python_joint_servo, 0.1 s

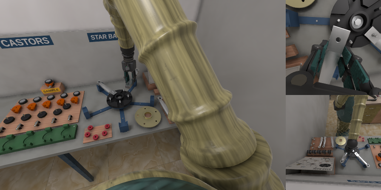R joints 140 -12 -14 95 24 -49 23, 791 -232 157, -1 0 -100, 67 75 -1, 35. Torso joints 576. Base. Head -24 42. Camera 127 -34 624, 68 -30 -66, -40 -91 0
arm.servo_j([2.435, -0.215, -0.237, 1.666, 0.420, -0.858, 0.395])
arm.gripper.move(0.035)
torso.move(0.576)
base.move(0.000, 0.000, 0.000)
head.move(-0.417, 0.725)

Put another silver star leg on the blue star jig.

arm.servo_j([2.403, -0.208, -0.198, 1.588, 0.375, -0.873, 0.518])
arm.gripper.move(0.020)
head.move(-0.415, 0.725)
